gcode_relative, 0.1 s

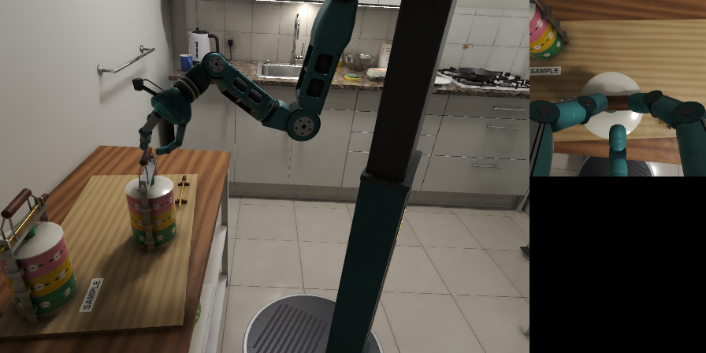R 425 286 291, 46 28 -84, 13 -96 -25, 28, tips 0 -21 152, 18 10 152, -23 13 153. Base. Camera -197 875 652, 40 -79 -48, -88 -47 5

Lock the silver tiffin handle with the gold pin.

G91 G1 X8.8 Y-19.4 Z2.4 A0.9 B0.2 C-3.2 S53.6
